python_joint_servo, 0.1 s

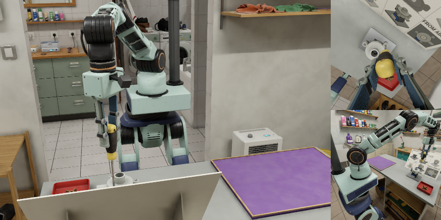R joints 35 52 34 49 -26 85 -60, 632 -228 276, 0 0 -100, 77 -64 0, 31. Torso joints 400. Base. Camera 1452 -251 636, -92 20 -34, 22 97 -2
arm.servo_j([0.604, 0.909, 0.597, 0.848, -0.460, 1.489, -1.040])
arm.gripper.move(0.031)
torso.move(0.400)
base.move(0.000, 0.000, 0.000)

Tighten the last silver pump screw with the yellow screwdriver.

arm.servo_j([0.571, 0.893, 0.508, 0.853, -0.388, 1.471, -0.605])
arm.gripper.move(0.000)
